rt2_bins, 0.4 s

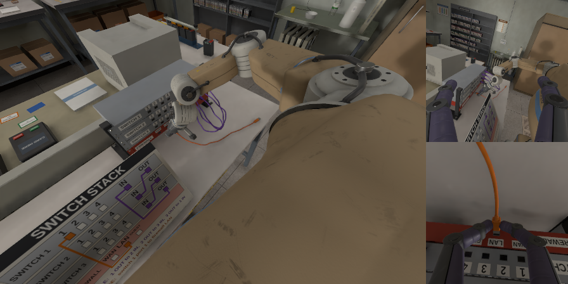R 469 -267 877, 51 -5 -86, 0 100 -5, 8, tips 0 -14 145, 0 11 144. L 318 181 1325, 20 -98 -7, -93 -21 30, 126, tips 0 75 146, 0 -74 147. Base. Head -50 56. Camera 63 -54 1414, 36 -43 -83, -77 -64 0

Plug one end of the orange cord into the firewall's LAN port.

0 130 129 127 129 129 126 255 128 128 128 128 128 128 128 128 128 128 128 128 0 128 128 128 128 128 128 128 128 128 128 128
